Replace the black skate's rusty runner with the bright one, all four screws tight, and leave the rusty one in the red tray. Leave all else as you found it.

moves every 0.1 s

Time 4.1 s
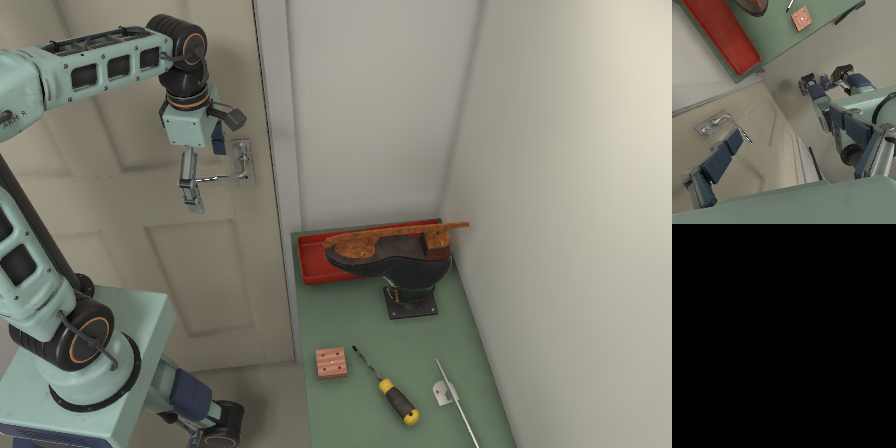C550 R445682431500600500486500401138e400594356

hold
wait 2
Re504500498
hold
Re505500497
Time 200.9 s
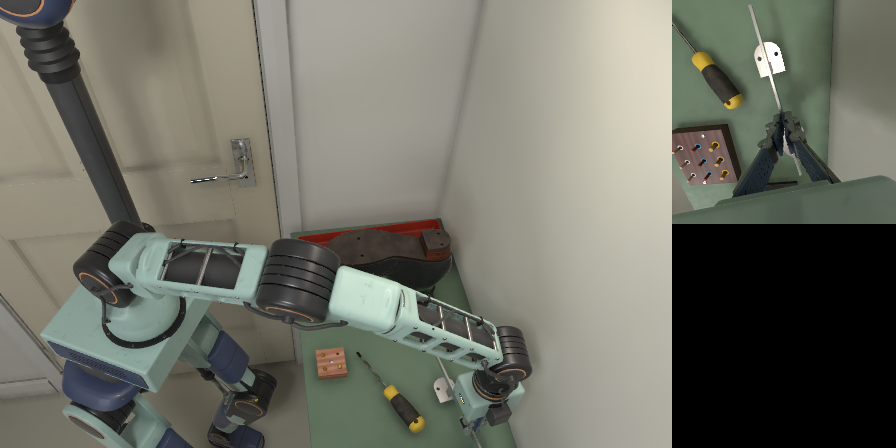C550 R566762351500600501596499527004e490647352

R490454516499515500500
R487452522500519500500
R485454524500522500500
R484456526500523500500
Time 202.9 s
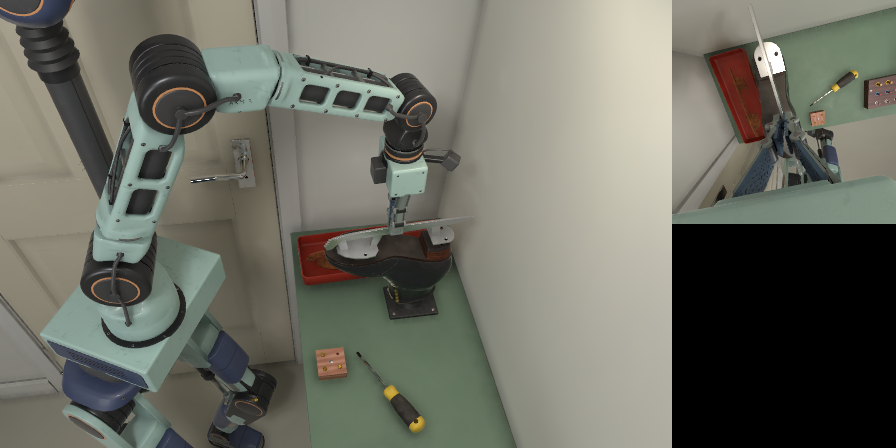C550 R530704425501600500516500401004e453603392

R495513511501505501500
R499509502
hold
hold
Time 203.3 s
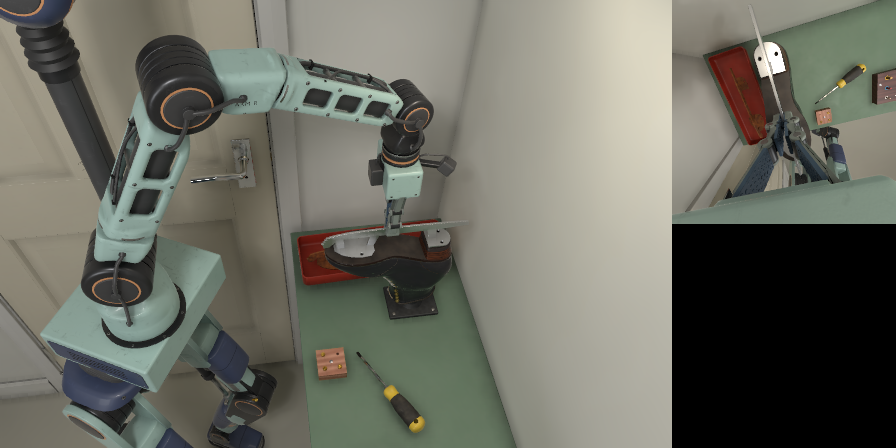C550 R529708427500600500514500401004e454604393

hold
hold
R500500500500501500500
R501501501
R501501501500501500500
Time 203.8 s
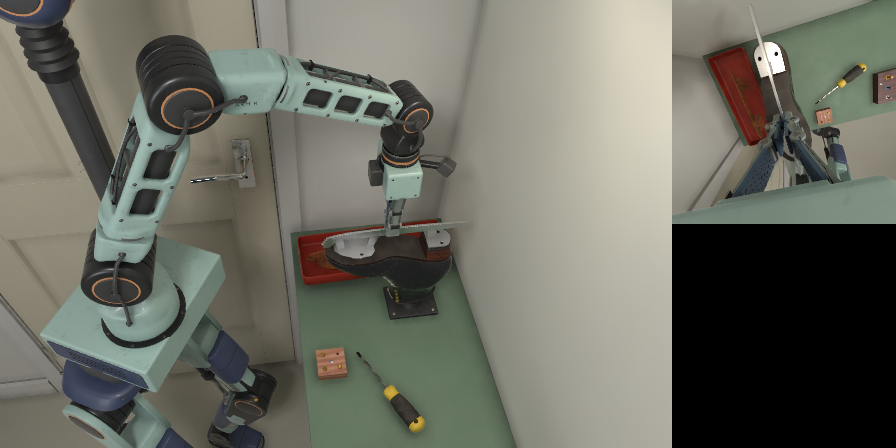C550 R530708427500600500513500401004e455604393

R500500500
hold
R500500500
R500500500
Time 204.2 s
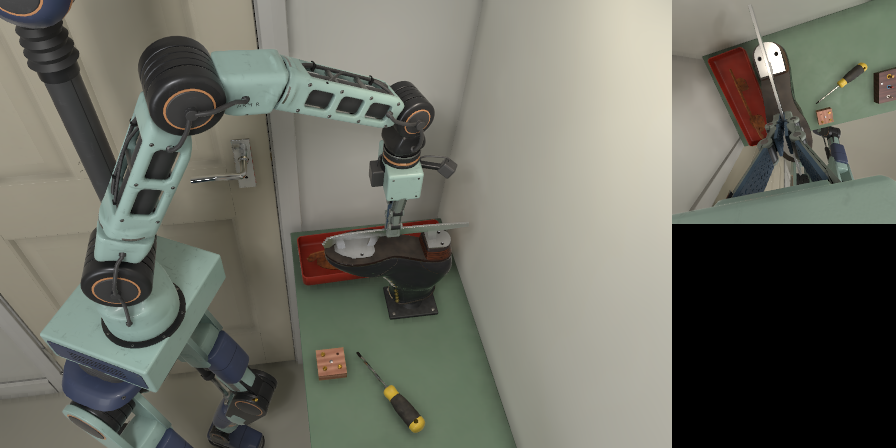C550 R530709427500600501512501401004e455604393

hold
hold
R500501500500500499512
hold
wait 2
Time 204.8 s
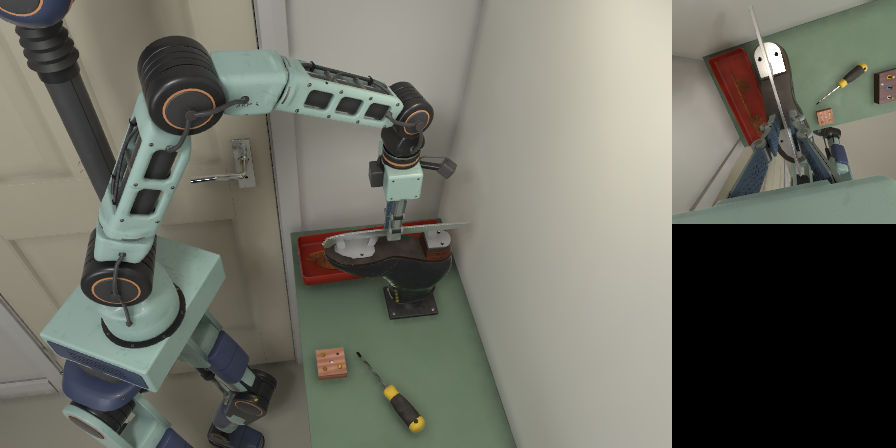C550 R530709427500600501512501401018e455604393

hold
hold
R499491501
R498481502
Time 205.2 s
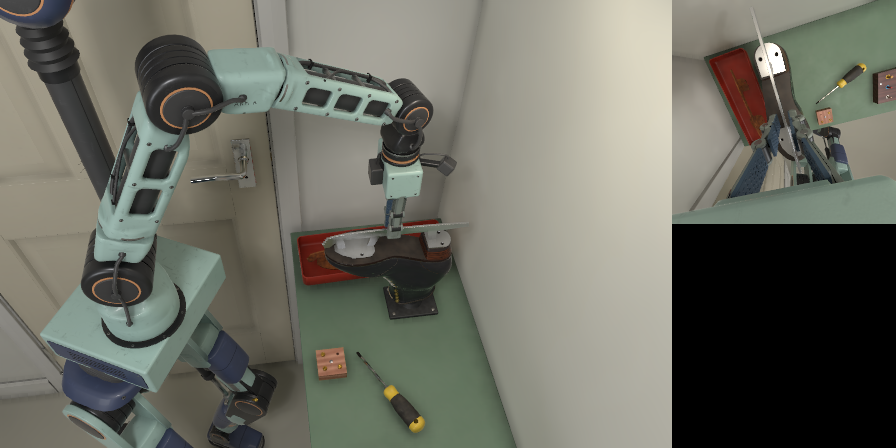C550 R530706427501600501512501401018e454603393

R494477497
R489480489
R481489476
R473496464
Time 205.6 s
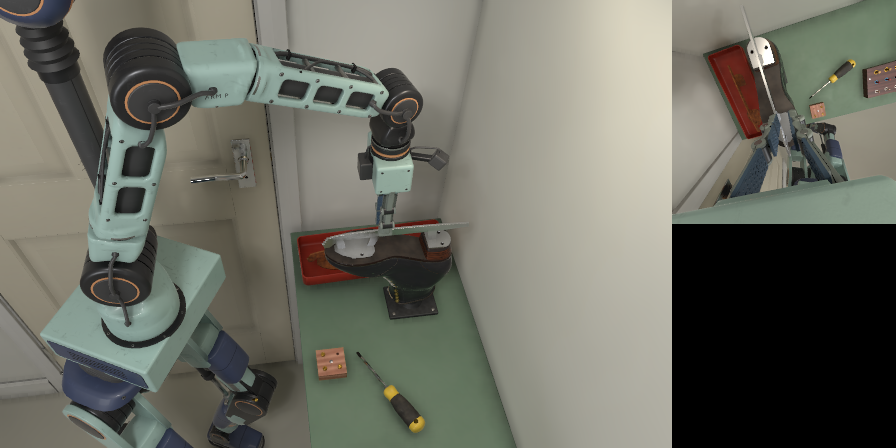C550 R523700420501600501512500401018e446600391

R469500458
R470502460500499501500
R472510461499493501500
R474520465499486501500
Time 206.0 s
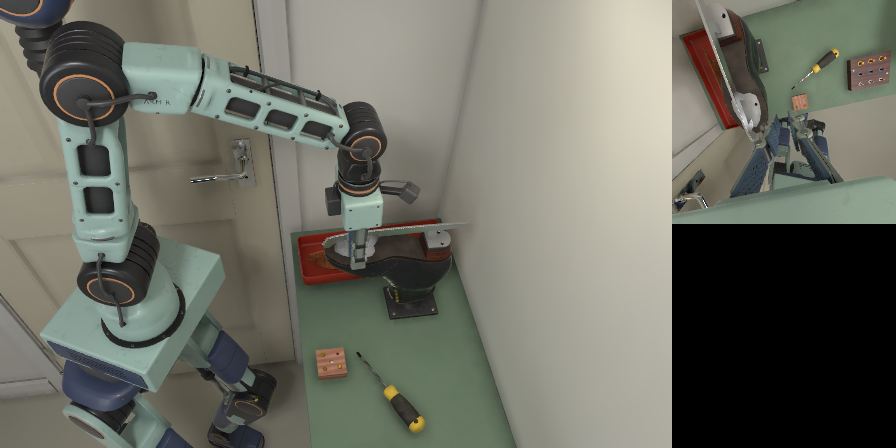C550 R510702402501600501520500402018e431596387

R480534473499476501500
R487544482500468501500
R491548487499465501500
R491549487499463500500
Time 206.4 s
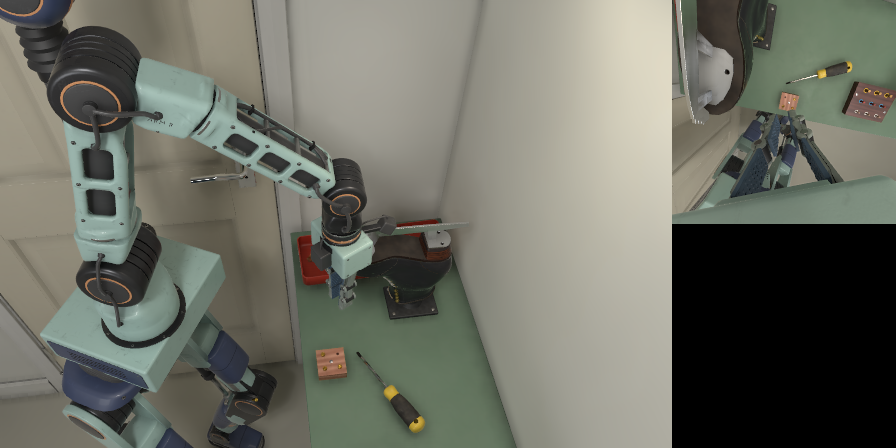C550 R504722394500600500563500422018e434596385

R491547488500464500500
R490549487500463500500
R491550487499463500500
R491549488499463500500
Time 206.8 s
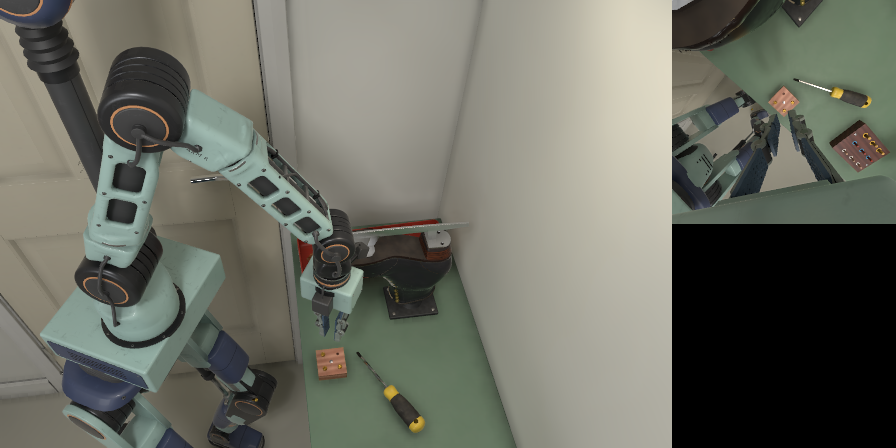C550 R500744388499600500595501468018e448600381

R491548488500464500500
R492546488500467499500
R494543491500476499500
R496536496500486500500
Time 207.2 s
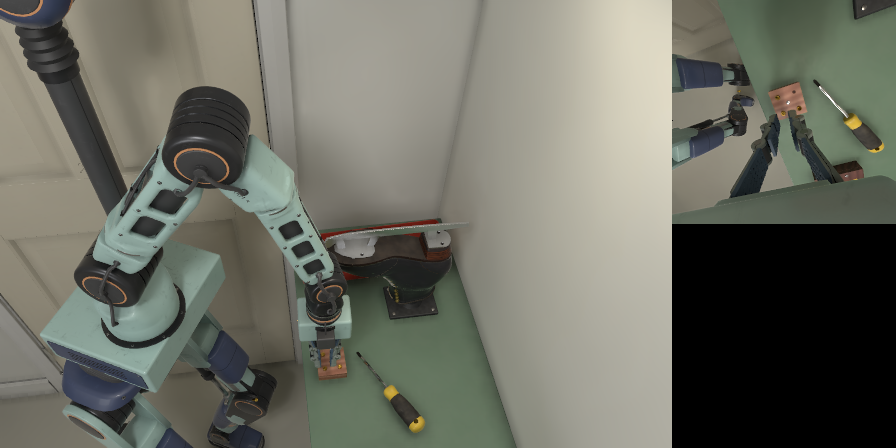C550 R497764384499600501600500510018e464610376

R499525499
R501514499499499499500
R500507499
hold
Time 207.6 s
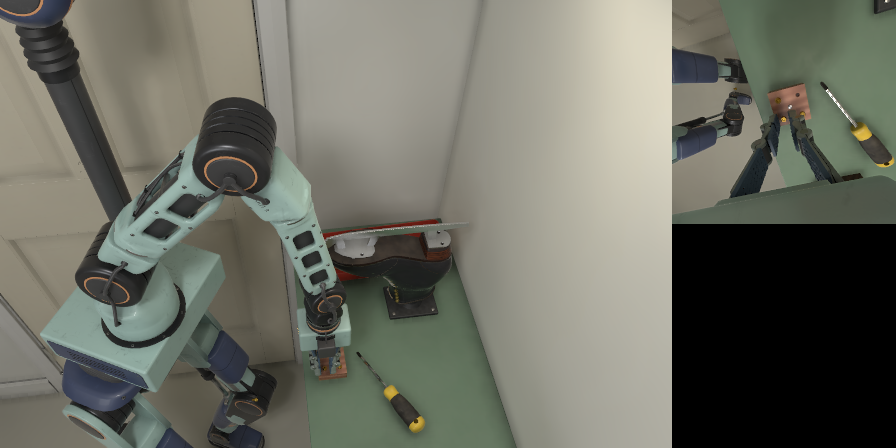C550 R497770384500600500599500513018e472615378

R500499500
hold
hold
hold
R500501500
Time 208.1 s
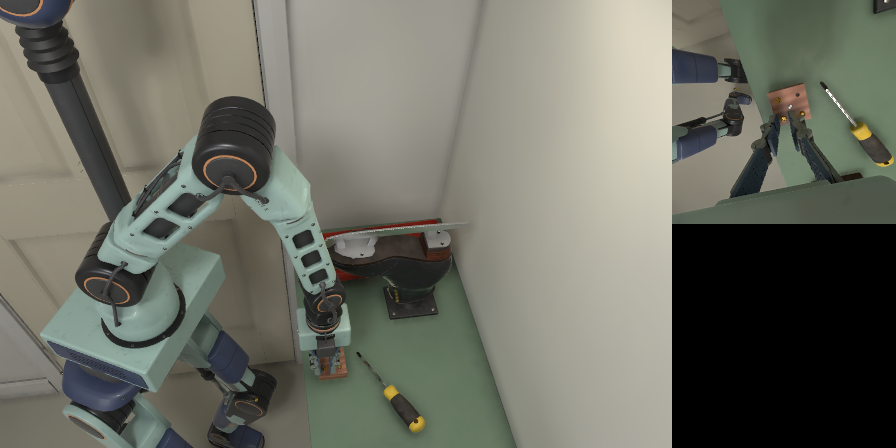C550 R497770384500600500599500513018e471615378

R500501500500500500490
hold
hold
hold
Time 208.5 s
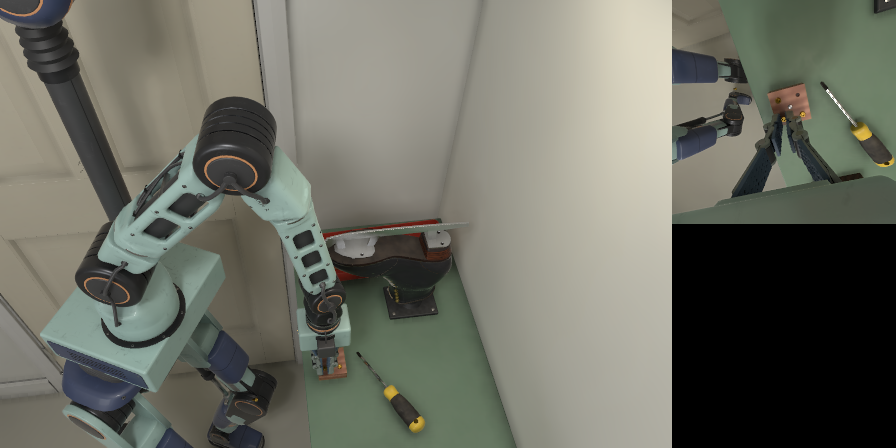C550 R497770384500600500599500513009e472615378

hold
R500498501
R500494501500500500497
R500487500
R500479501
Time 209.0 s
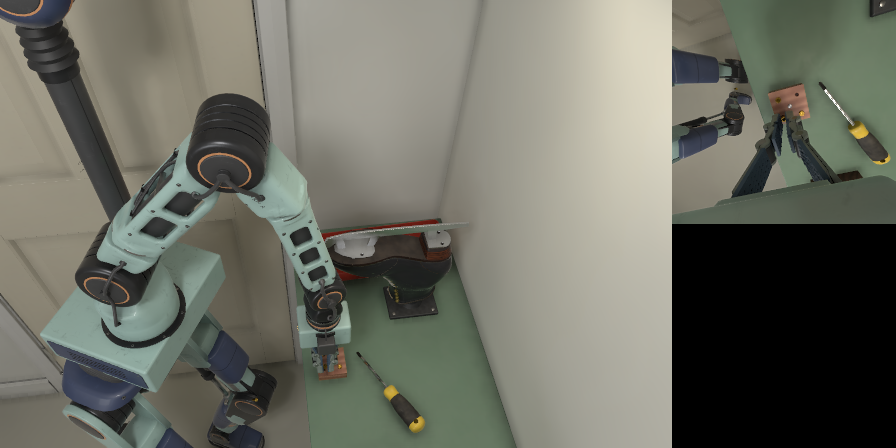C550 R497767384500600500599500513009e469613377

R501466504
R503456507
R503452510
R504450512
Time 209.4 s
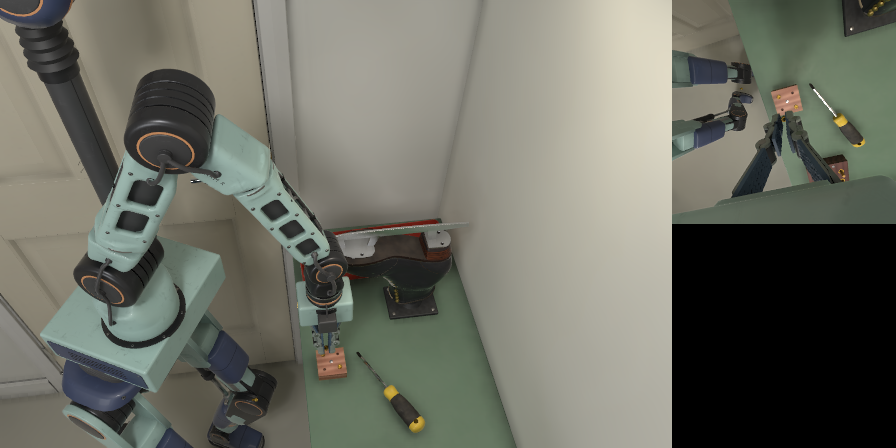C550 R498749387501600500599499513008e452603377

R504452512
R505451512
R505450513
R504451513
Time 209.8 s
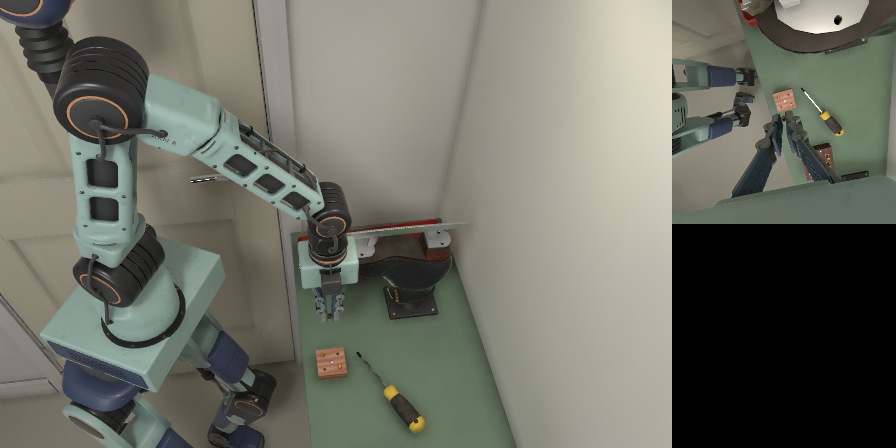C550 R500727392501600500599499513008e435596382

R505450512
R505451513
R507455520
R510463529
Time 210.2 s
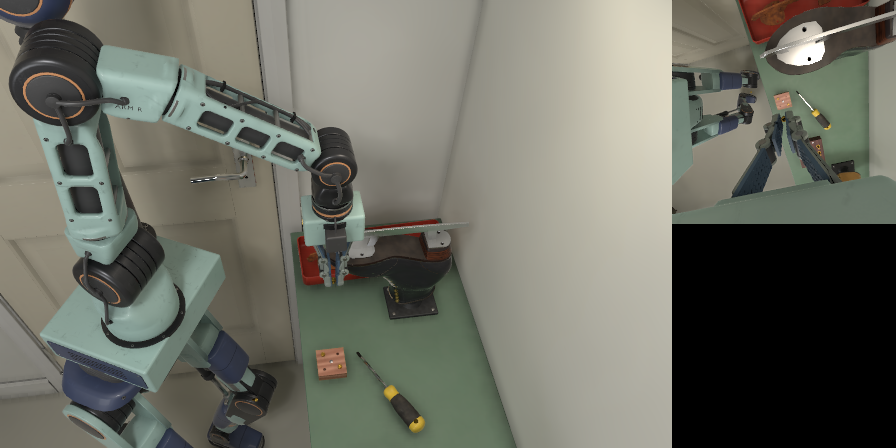C550 R502705399501600500599499513008e424595387

R515477539
R517492545
R519499549
R518501548
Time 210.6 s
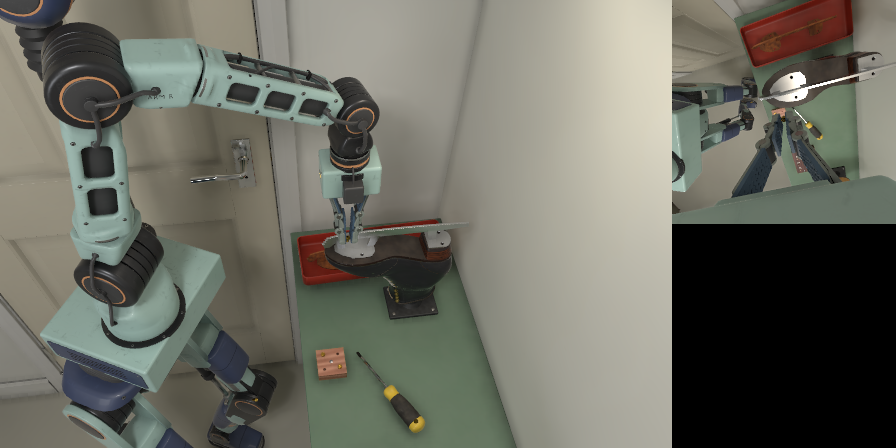C550 R509699418500600499599500513008e433596386

R514505540
R511511529
R506520514
R502528502
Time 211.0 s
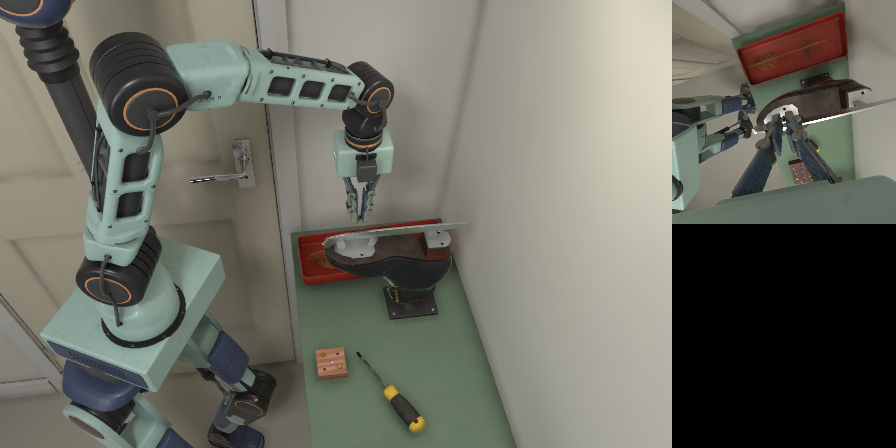C550 R514704431499600499599501513008e445599387

R500527497
R501521497
R500512499
hold
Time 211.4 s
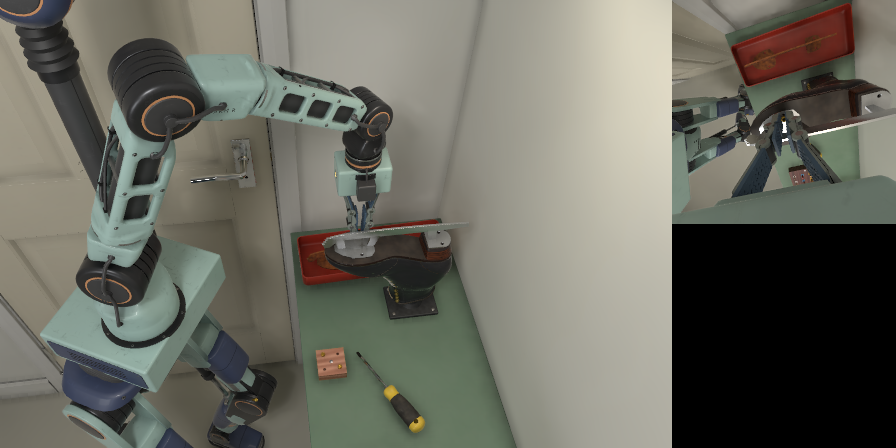C550 R514714430500600500599500513008e449601387

hold
hold
hold
R500501499
hold
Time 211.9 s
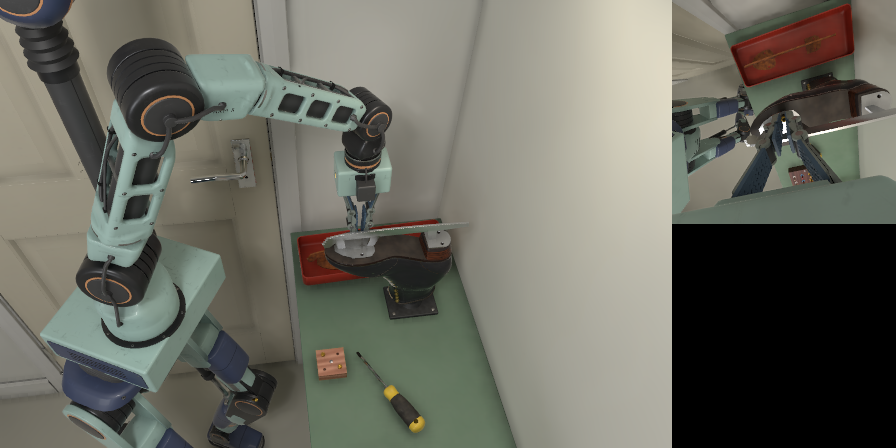C550 R514714430500600500599500513008e449601387

R500502499
R500503500
R500503500
R500503500
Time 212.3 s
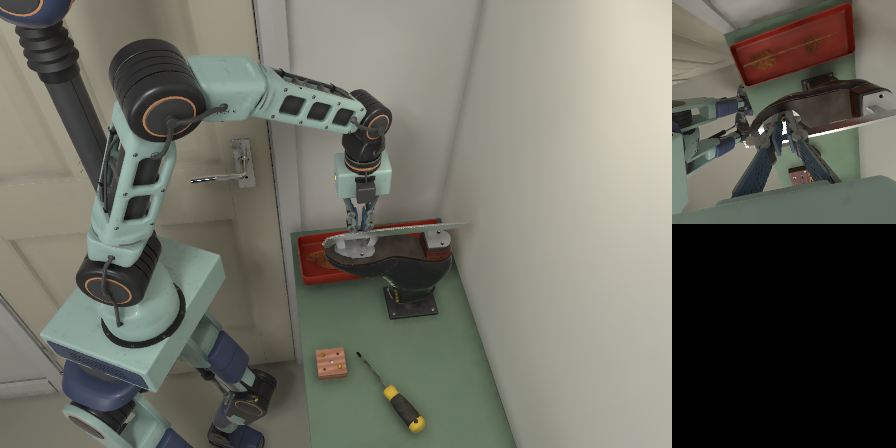C550 R514715430500600500599500513008e450601387

hold
hold
hold
R500500500500500500510
hold
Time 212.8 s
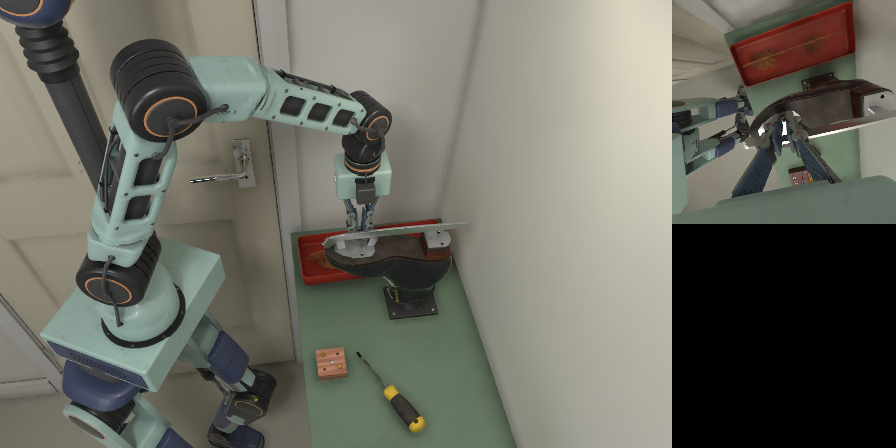C550 R514715430500600500599500513009e450601387

hold
hold
hold
hold
R500490501
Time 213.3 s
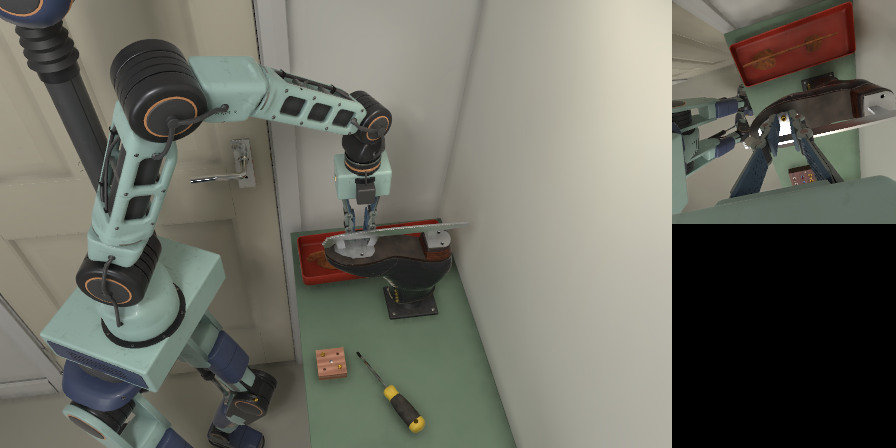C550 R514715430500600500599500513019e450601387

R500478502
R499467502
R498464498
R496475484
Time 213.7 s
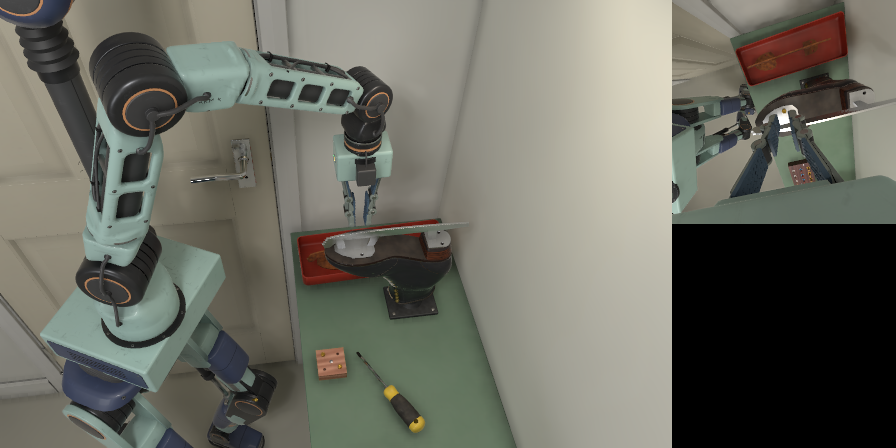C550 R514703430500600500599500513019e443599387

R494489468
R491497456
R490500451
R490505449
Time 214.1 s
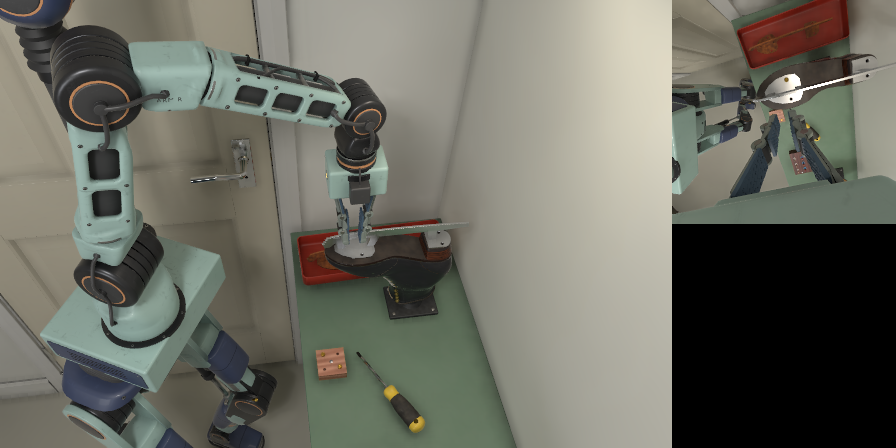C550 R510700413500600501599500513019e432596385

R491511451
R493526464
R495542474
R498549483
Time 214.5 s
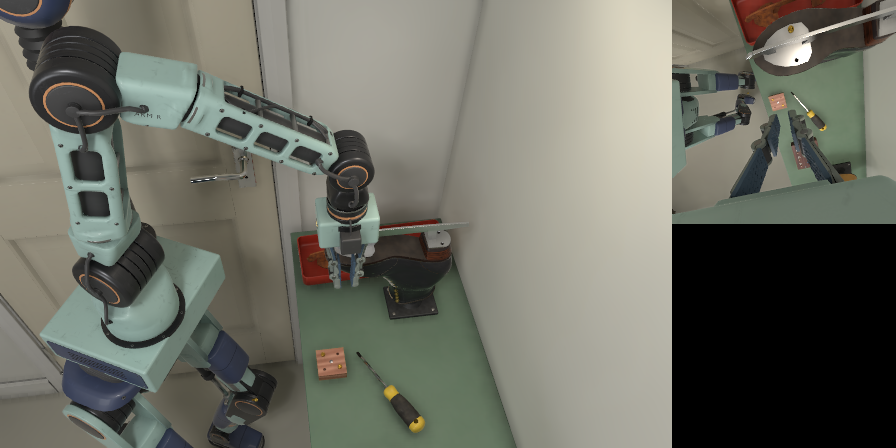C550 R507711396500600501599500513019e431596383

R498551488
R498550489
R498551489
R498551489
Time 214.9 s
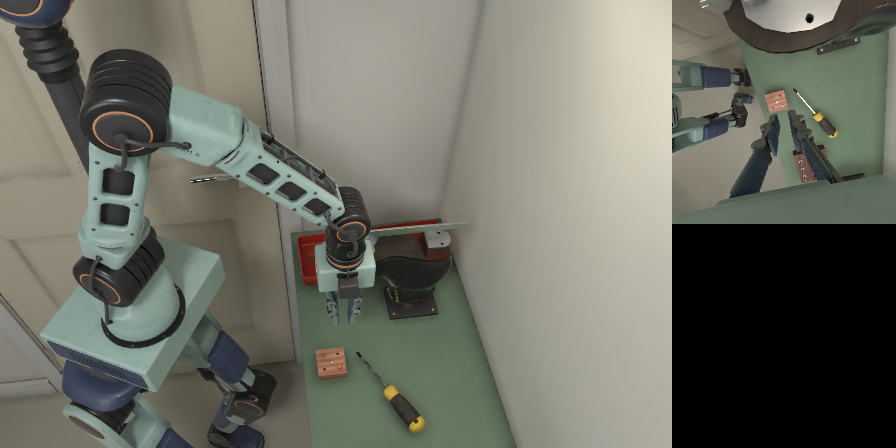C550 R506734390500600500599500513019e446600378

R498551489
R498551489
R498550489
R498545492
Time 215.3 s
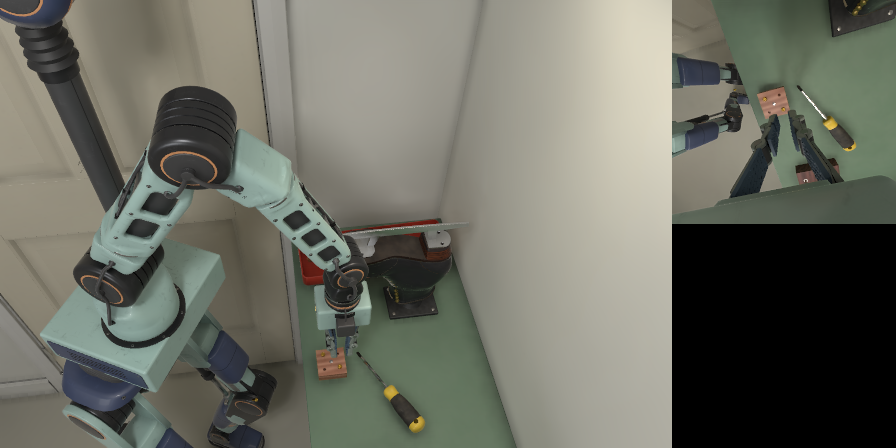C550 R505757386499600500599501513019e463609373

R499537495
R500527498
R500516499
R500507500
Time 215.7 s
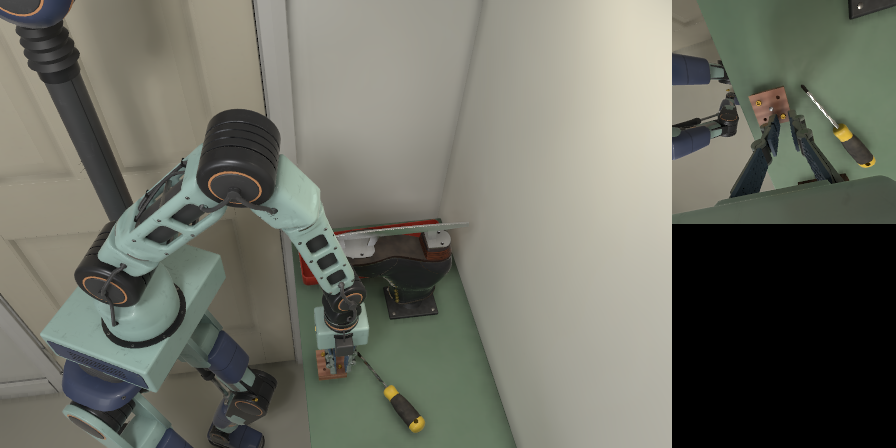C550 R505770384500600500599500513019e473617374

hold
hold
hold
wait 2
R500500500500500500490
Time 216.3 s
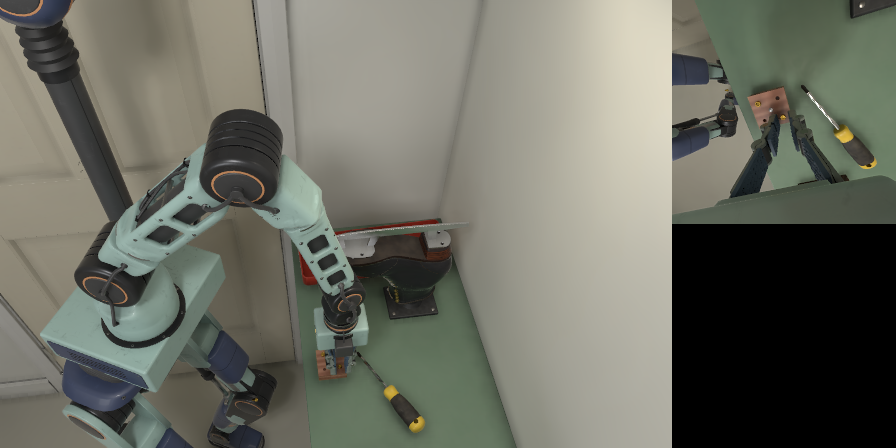C550 R505770384500600500599500513018e474617375

hold
hold
hold
hold
R500498500500500500497
